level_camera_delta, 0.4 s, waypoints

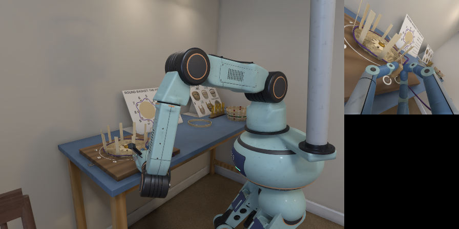R -105 323 734, -21 1 98, 96 -19 20, 8, tips 0 -16 146, 8 7 145, -3 8 143. Base. Camera 1198, 0 23 97, 100 0 0

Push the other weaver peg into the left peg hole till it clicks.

R499506500499500502513t500528483i473481476m522481479 B500500500
